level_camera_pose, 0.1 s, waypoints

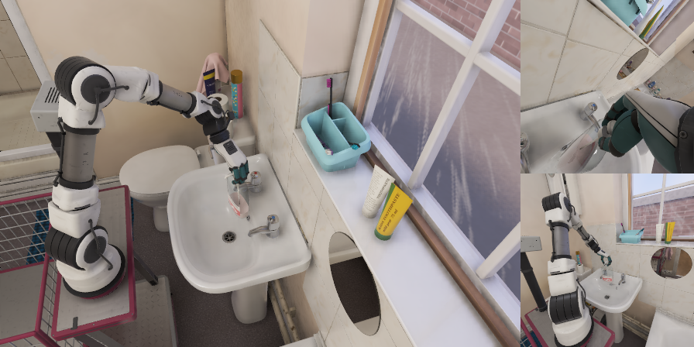R -64 863 824, 0 100 -3, 68 -2 -73, 19, tips 15 31 123, 21 64 125, 4 66 125, -12 61 122. Camera 1858, 1 72 70, 100 -1 0
R484716456500600497568498427019t500500500i500500500m500500500r500500500

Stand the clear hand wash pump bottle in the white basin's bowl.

R471733452499600496569498427005t502524491i499483495m501492497
